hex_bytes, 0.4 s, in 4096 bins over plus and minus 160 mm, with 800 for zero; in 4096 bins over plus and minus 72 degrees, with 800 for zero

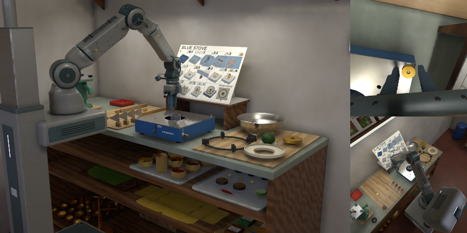R -16 417 1958, -1 100 0, 42 1 91, 36. Base. Camera 508, 0 23 97, 100 0 0

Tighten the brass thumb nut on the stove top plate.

7FE8048007FF7FF73BFFF800800800
